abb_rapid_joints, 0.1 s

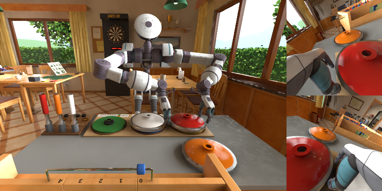R joints 110 18 -109 114 -146 80 -63, 617 136 54, 2 15 -99, 100 -9 0, 42, tips 20 15 153, 22 100 155, 9 54 92. L joints 88 84 -87 124 32 -47 83, 592 409 53, 4 -14 -99, -96 -26 0, 42, tips 20 -15 153, 21 -100 155, 8 -54 92. Torso joints 406. Base. Camera 1502 -51 505, -96 1 -29, 1 100 1
T_ROB_R: MoveAbsJ [110.3,18.4,-108.9,114.3,-146.4,79.7,-63.1], vmax, fine, tool0;
T_ROB_R: g_MoveTo 41.8;
T_ROB_R: Set_thumb [19.8,14.9,153.3];
T_ROB_R: Set_index [21.6,99.7,154.7];
T_ROB_R: Set_middle [8.7,54.5,92.2];
T_ROB_L: MoveAbsJ [87.6,84.4,-87.0,124.1,32.3,-47.5,82.6], vmax, fine, tool0;
T_ROB_L: g_MoveTo 41.8;
T_ROB_L: Set_thumb [19.7,-14.9,153.2];
T_ROB_L: Set_index [21.5,-100.2,154.7];
T_ROB_L: Set_middle [8.5,-54.2,91.9];
Set_torso [406.1];
Set_base [0.0,0.0,0.0];

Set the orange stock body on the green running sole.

T_ROB_R: MoveAbsJ [110.5,19.0,-108.9,114.8,-146.4,79.4,-63.3], vmax, fine, tool0;
T_ROB_R: Set_thumb [22.0,15.2,153.1];
T_ROB_R: Set_index [21.5,99.6,154.8];
T_ROB_R: Set_middle [8.7,54.2,92.6];
T_ROB_L: MoveAbsJ [87.6,84.8,-86.9,123.8,32.8,-46.9,82.0], vmax, fine, tool0;
T_ROB_L: Set_thumb [21.9,-15.3,152.9];
T_ROB_L: Set_index [21.4,-100.1,154.7];
T_ROB_L: Set_middle [8.5,-54.3,93.4];
